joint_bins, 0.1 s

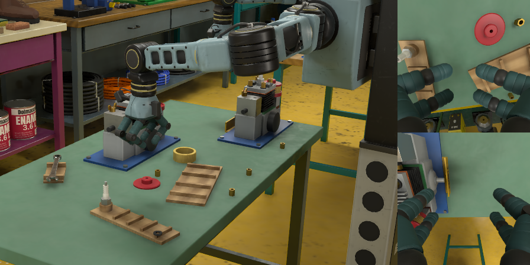R joints 94 36 -92 95 93 -90 55, 490 -125 208, 0 -1 -100, 100 7 0, 75, tips 19 -45 131, 19 46 131, -19 46 131, -19 -45 131. L joints 92 99 -104 111 -95 79 -85, 356 473 126, 0 0 -100, -13 -99 0, 24, tips 19 20 109, 19 -20 109, -19 -20 109, -19 20 109. Torso joints 707. Base. Camera -489 1617 648, 49 -81 -32, -85 -53 3

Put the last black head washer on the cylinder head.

127 128 127 128 127 129 128 169 128 128 128 128 128 128 128 128 128 128 128 128 132 141 120 126 126 125 135 54 128 128 128 128 128 128 128 128 128 128 128 128 130 128 128 128
